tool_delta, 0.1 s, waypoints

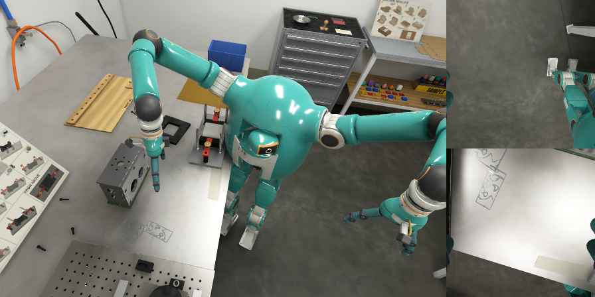R -163 687 495, 3 99 -17, -12 17 98, 126, tips 0 -74 146, 12 74 147, -12 73 147. L 455 611 269, 0 100 -1, -87 0 50, 126, tips 0 75 145, 12 -74 147, -12 -74 147. Base. Camera 1804, 6 75 66, 100 -8 0

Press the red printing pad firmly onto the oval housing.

R512506498499498518500t500500500i500500500m500501500 L500500500499499500500 B500500500
